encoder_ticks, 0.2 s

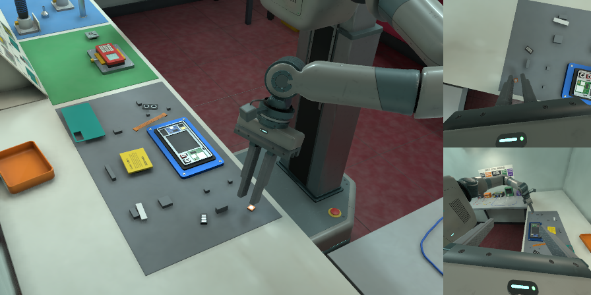R joints 51 34 -15 117 -61 89 -10, 468 -99 342, -21 91 -37, 96 11 -27, 128. L joints 63 79 -75 129 -119 78 73, 498 447 42, 30 11 -95, 35 -94 1, 21. Torso joints 659. Base. Camera 934 1023 754, -41 -66 -63, -86 50 4
2623,2431,1877,3377,1353,3056,1936,128,2769,2943,1193,3512,691,2935,2879,21,659,0,0,2048

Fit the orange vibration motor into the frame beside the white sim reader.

2623,2431,1877,3377,1353,3057,1936,128,2759,2946,1189,3508,679,2925,2880,21,659,0,0,2048
